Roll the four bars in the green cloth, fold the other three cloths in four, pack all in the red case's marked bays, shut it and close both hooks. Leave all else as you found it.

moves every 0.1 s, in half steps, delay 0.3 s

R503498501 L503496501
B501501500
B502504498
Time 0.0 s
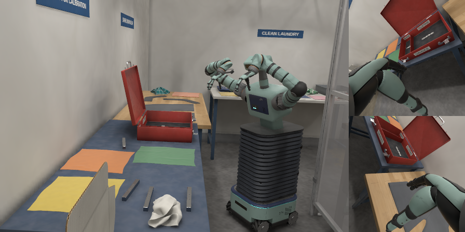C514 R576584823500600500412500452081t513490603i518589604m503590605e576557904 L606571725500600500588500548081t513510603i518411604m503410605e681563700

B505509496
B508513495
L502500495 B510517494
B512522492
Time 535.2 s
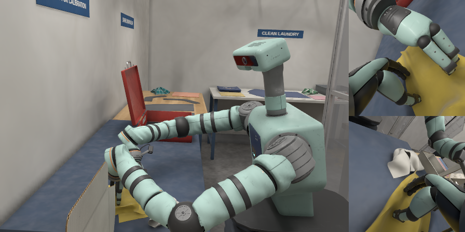C514 R475633500500600499535499406045t512510604i518567605m504568605e511593577 L457633492499600501534501406045t512490604i518432605m503432605e512608420

R502502499i500495500m500495500 Li500505500m500505500
Rt500504500i500495500m500495500 Lt500496500i500505500m500505500
Rt500504500i500494500m500495500 Lt500495500i500505500m500505500
Rt500504500i500494500m500495500 Li500505500m500505500
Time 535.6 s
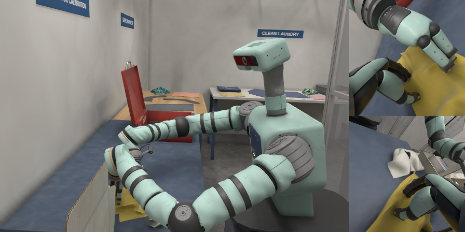C514 R475633500500600499535499406035t512514604i518562605m504561605e511593577 L457633492499600501534501406035t513486604i518438605m503439605e512608420

R501502502t500504500i500494500m500495500 Lt500495500i500505500m500505500
Rt500505500i500494500m500495500 Lt500495500i500505500m500505500
Ri500494500m500495500 Lt500495500i500505500m500505500
Rt500505500i500494500m500495500 Lt500495500i500505500m500505500
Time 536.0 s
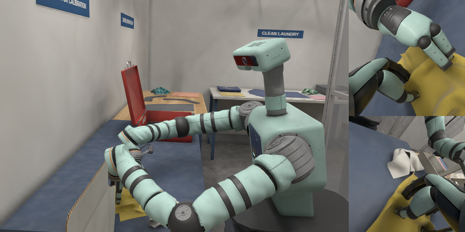C514 R475633500500600499535499406026t512517604i518556606m504555605e511593577 L457633492499600501534501406026t512483605i518443605m503445605e512608420

Rt500505500i500494500m500495500 Lt500494500i500506500m500505500
Rt500505500i500494500m500495500 Lt500494500i500506500m500505500
Rt501506500i500493500m500495500 Lt500494500i500506500m500505500
Rt501506500i500492499m500495500 Lt500494500i500506500m500505500
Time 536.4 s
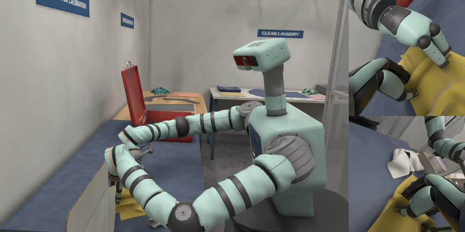C514 R475633500500600499535499406016t512521605i518550606m504550605e511593577 L457633492499600501534501406016t512478605i518449606m503450605e512608420

Rt501503500i500497499m500494500 L500504500t500493500i500507499m500506500
Rm500494499 Lt500498499i500507498m500506499
Rt501504499i500499499 Li500506498m500506499
Rt501509498i500495498m500499499 Lt500492498m500502499
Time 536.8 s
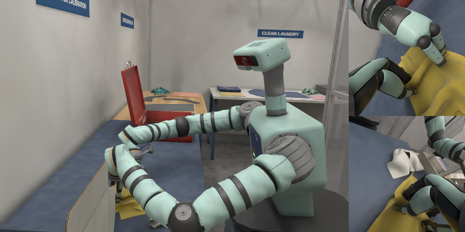C514 R475633500500600499535499406008t512524605i518544606m504545606e511593577 L457633492499600501534501406007t512474605i518455606m503455606e512608420

Rt502513497i499494497m500498498 Lt501487497i499506498m501501499
Rt502515496i499493497m500497498 Lt501484496i498508497m501502498
hold
hold
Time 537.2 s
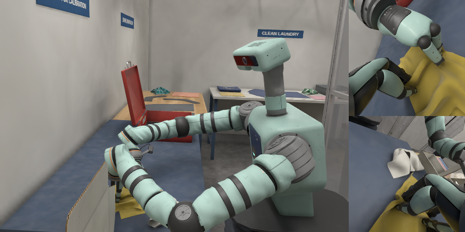C514 R475633500500600499535499406002t512525605i518538604m504541605e511593577 L457633492499600500534501406001t513473605i519459605m503460605e512608420

Rt502514496
R501500502 L502500499
R501494502 L502496499
R502488499 L500488500
R502480499 L502480499
R504476500 L504476500
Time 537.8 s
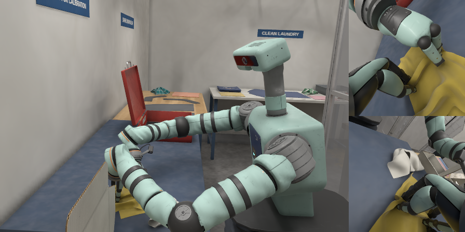C514 R475633500500600499535499406000t512527605i518538604m503541605e511593577 L457633492500600501534501406000t512471605i517458605m504459605e512608420

R504474500501500502500m500496498e495480498 L504474500500498500500
R503474501 L503472501
R501474502 L503472501
R501472502 L503472501
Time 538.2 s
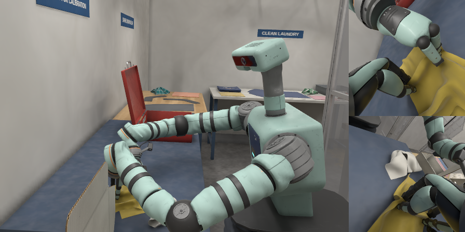C514 R475630500500600499535499406000t512527605i518538604m503541605e510591577 L457630492500600500534501406000t512471605i517458605m504459605e512606419

R502468499 L503468501e490488508
R504466499 L503464501e490486508
R503464501 L503462501500502500500e490482506
R503460503 L503460501e490478506
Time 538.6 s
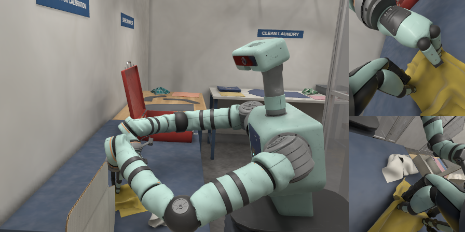C514 R475625500499600500535500406000t512527605i518538604m503541605e510587578 L457625492500600500535500406000t512471605i517458605m504458605e510603419

R503458503502502499500 L503460501
R503456501 L503456501500502500500
R503458501500502500500 L503456501
R503456501 L501456504
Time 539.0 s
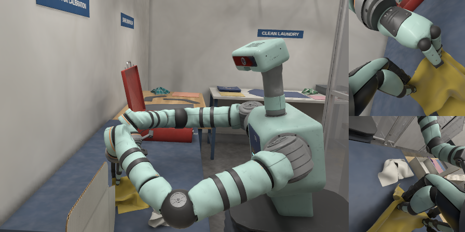C514 R475617500499600500535500406000t512527605i518538604m503541605e509582578 L457617493500600500534500406000t512471605i517458605m504458605e508599419

R503456501500502500500 L501458504500502500500
R503458501 L503458501
R504460500500502500500 L503458501500502500500
R504462500500504500500 L503462503500504500500
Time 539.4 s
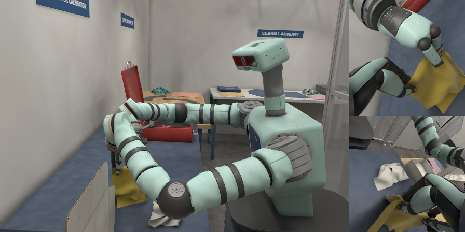C514 R475609500500600500533500406000t512527605i518538604m503541605e508577578 L457609493500600500534500406000t512471605i517458605m504458605e506593420

R506464500500506500500 L506462504500506500500
R509464501500508500500 L509464505500508500500
R512464502500510500500 L509464507500510500500
R515462500500512500500 L512462508500512500500
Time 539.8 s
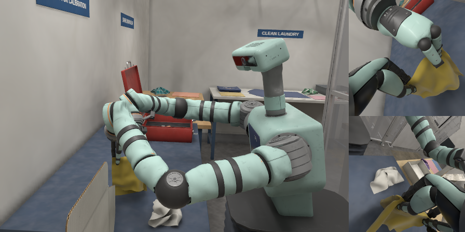C514 R475600500500600500531500405000t512527605i518538604m503541605e508571578 L457600493500600500531500405000t512471605i517458605m504458605e505587421

R517462500497514499500 L514462509500514500500
R519464499500516500500 L517462510500516500500
R519464499500516500500 L517464510500516500500
R519466499499516498500 L519466510500516500500
